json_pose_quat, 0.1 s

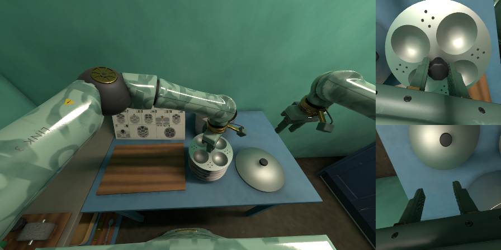R 447 -408 242, 12 0 -99, -8 100 -1, 50. L 419 -112 177, 0 0 -100, -81 59 0, 30. Base. Head -2 47. Camera 129 -3 624, 68 -2 -73, -3 -100 0
{"right": {"position": [0.447, -0.408, 0.242], "rotation": [0.060, -0.040, 0.997, -0.003], "gripper": 0.050}, "left": {"position": [0.419, -0.112, 0.177], "rotation": [0.002, -0.454, 0.891, -0.001], "gripper": 0.030}, "base": [0.000, 0.000, 0.000], "head": [-0.034, 0.821]}

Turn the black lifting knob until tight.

{"right": {"position": [0.447, -0.408, 0.241]}, "left": {"position": [0.419, -0.112, 0.176], "rotation": [0.002, -0.473, 0.881, 0.000], "gripper": 0.020}}
